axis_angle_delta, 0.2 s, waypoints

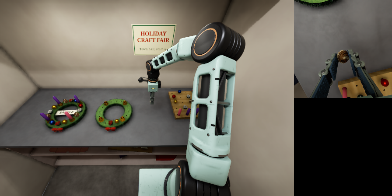R 544 95 146, 0 0 -100, 100 0 0, 29. Base. Camera 0 135 726, 70 0 -72, -1 -100 0

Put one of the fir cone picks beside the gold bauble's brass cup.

position: -1.5 5.1 0.0; rotation: 0.07 -0.01 1.00 6.9; gripper: 2.1
base: 0.0 0.0 0.0
